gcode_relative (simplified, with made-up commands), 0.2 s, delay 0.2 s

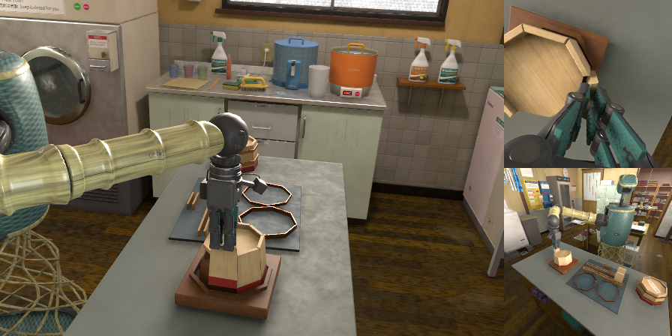R 609 -558 170, -3 -7 -100, -45 -89 8, 8. Camera 428 -1408 724, 25 88 -40, 97 -25 4

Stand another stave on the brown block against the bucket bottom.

G91 G1 X0.7 Y1.8 Z-8.2 A-0.2 B0.5 C0.5 S0.3
